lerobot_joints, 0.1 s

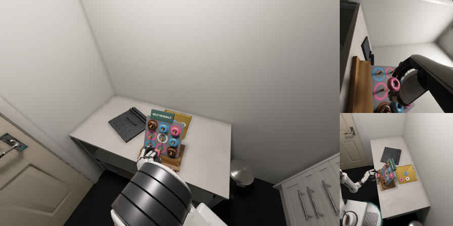R joints -100 41 137 85 -110 -12, 201 518 152, 85 34 -40, -6 82 57, 47, tips 21 30 177, 34 98 178, 9 99 178, -14 58 89, -30 56 80. Torso joints 578. Base. Head 42 45. Camera -1 214 848, 53 48 -70, 67 -74 0
{"j1.pos": -100.3, "j2.pos": 41.1, "j3.pos": 137.2, "j4.pos": 85.5, "j5.pos": -109.7, "j6.pos": -11.6, "grip.pos": 34, "thumb_x.pos": 20.8, "thumb_y.pos": 29.9, "thumb_z.pos": 176.6, "index_x.pos": 34.0, "index_y.pos": 97.7, "index_z.pos": 177.9, "middle_x.pos": 9.0, "middle_y.pos": 98.8, "middle_z.pos": 178.1, "ring_x.pos": -13.8, "ring_y.pos": 57.9, "ring_z.pos": 88.9, "little_x.pos": -30.2, "little_y.pos": 56.5, "little_z.pos": 80.4, "t1.pos": 578.4, "forward.pos": 0.0, "left.pos": 0.0, "turn_left.pos": 0.0, "pan.pos": 42.3, "tilt.pos": 44.5}

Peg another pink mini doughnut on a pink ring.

{"j1.pos": -98.6, "j2.pos": 45.4, "j3.pos": 134.9, "j4.pos": 83.9, "j5.pos": -111.6, "j6.pos": -11.1, "grip.pos": 32, "thumb_x.pos": 20.3, "thumb_y.pos": 32.0, "thumb_z.pos": 176.5, "index_x.pos": 33.7, "index_y.pos": 96.1, "index_z.pos": 177.6, "middle_x.pos": 9.0, "middle_y.pos": 98.5, "middle_z.pos": 178.0, "ring_x.pos": -13.8, "ring_y.pos": 58.0, "ring_z.pos": 88.8, "little_x.pos": -29.5, "little_y.pos": 56.8, "little_z.pos": 80.0, "t1.pos": 578.5, "forward.pos": 0.2, "left.pos": 0.0, "turn_left.pos": 0.0, "pan.pos": 42.3, "tilt.pos": 44.5}
